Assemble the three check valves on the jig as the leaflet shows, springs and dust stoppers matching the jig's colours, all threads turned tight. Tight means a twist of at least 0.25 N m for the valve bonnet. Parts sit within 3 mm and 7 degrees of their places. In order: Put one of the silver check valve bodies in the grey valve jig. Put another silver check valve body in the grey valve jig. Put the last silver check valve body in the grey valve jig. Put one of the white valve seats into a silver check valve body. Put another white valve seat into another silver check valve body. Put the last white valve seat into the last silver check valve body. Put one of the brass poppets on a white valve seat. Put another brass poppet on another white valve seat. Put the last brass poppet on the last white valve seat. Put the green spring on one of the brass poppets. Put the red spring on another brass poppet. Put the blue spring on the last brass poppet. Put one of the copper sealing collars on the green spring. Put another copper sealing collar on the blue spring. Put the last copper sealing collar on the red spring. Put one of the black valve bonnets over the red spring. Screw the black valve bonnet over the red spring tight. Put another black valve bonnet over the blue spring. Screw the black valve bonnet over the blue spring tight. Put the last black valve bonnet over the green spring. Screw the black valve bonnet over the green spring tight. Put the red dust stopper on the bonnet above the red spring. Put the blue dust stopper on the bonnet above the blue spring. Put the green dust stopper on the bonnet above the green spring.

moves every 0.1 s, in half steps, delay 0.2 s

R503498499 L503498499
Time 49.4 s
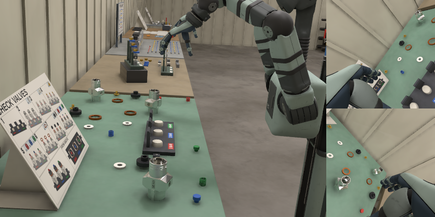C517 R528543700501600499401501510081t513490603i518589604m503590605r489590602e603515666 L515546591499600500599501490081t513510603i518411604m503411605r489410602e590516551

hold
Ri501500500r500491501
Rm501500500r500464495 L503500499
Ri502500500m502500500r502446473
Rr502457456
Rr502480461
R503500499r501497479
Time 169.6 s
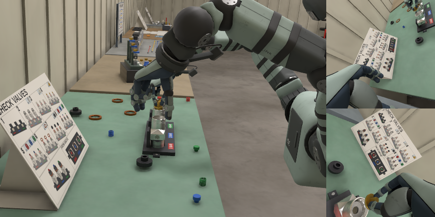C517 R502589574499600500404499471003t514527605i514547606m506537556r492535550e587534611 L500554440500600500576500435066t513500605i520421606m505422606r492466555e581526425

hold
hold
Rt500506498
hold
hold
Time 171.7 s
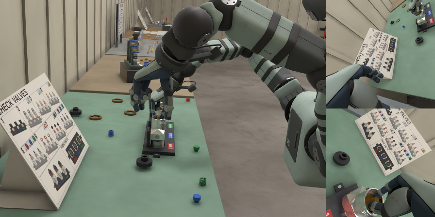C517 R502603574500600500404500471003t513527604i514547606m506537556r492535550e585540615 L500554440500600500576500435066t513500605i520421606m505422606r492466555e581526425

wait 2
Rt500503499i500497499
Rt500499500i500499500
Ri500501500
hold
Rt500499500i500501500
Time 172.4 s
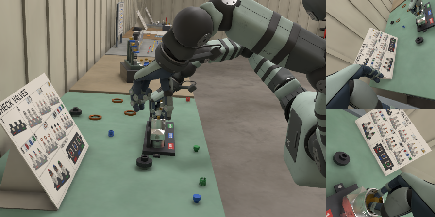C517 R502603574500600500404500471004t513526604i513548606m506537556r492535550e585540615 L500554440500600500576500435066t513500605i520421606m505422606r492466555e581526425

Ri500502500
Rt500497500i499504500
hold
R502500501i499505500
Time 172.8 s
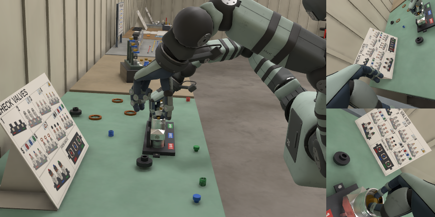C517 R502603574500600500404500471006t513525605i514549606m506537556r492535550e585540615 L500554440500600500576500435066t513500605i520421606m505422606r492466555e581526425

Ri500505500
R502492501i500506500
R502476501i500506501
R513468482t500497500i499505501
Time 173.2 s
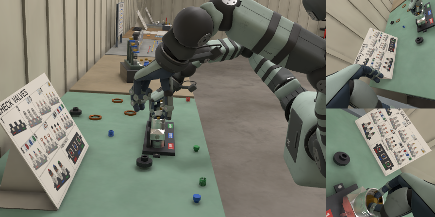C517 R502603574500600500404500471006t513525604i514549605m506537556r492535550e585540615 L500554440500600500576500435066t513500605i520421606m505422606r492466555e581526425

R532474448t500501500i499501500m500499506r500499506
R547490423i500501500r500499505
R554506408t500499500i500502500r500500504
R556520402t500496500i500505500
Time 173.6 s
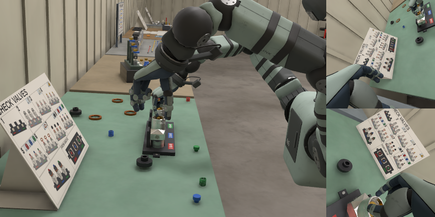C517 R506598567500600500404500471010t513523604i513555605m506537559r492534553e586537613 L500554440500600500576500435066t513500605i520421606m505422606r492466555e581526425

R556526402t499495500i499505500r500500501e475486458
R555528404
R555530404498498499500t500498500i500502500
R555534404
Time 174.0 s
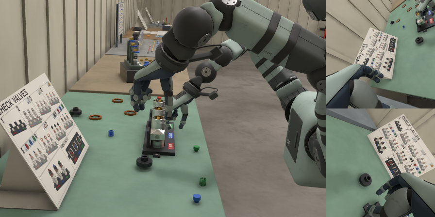C517 R518602545500600500404500471016t513519604i513560605m506536562r492534555e583532605 L500554440500600500576500435066t513500605i520421606m505422606r492466555e581526425

R557534407
R556538409499500502500
R551542413
R542542431
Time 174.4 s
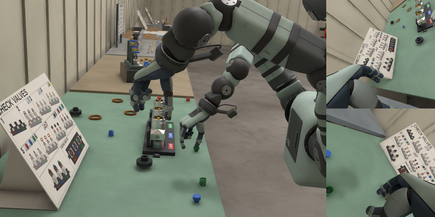C517 R530610524500600500404500471018t513518604i513561605m506536562r492534556e577528589 L500554440500600500576500435066t513500605i520421606m505422606r492466555e581526425

R524538460
R512526483
R505510498
hold
